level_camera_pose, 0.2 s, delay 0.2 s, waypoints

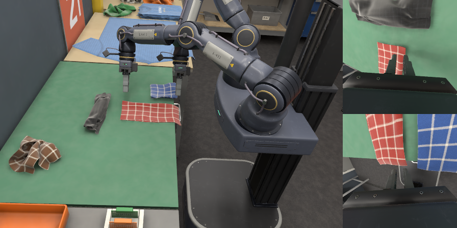R 77 640 978, 0 89 -46, -1 46 89, 15. L -147 638 976, 0 89 -45, 0 45 89, 16. Base. Camera 1443, 5 61 79, 100 -7 0
R519660494500589454499546589015 L463659494500589455500545589016 B500500500

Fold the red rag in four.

R518651496496594467488532594015 L466649489493596472511529595016 B500499500
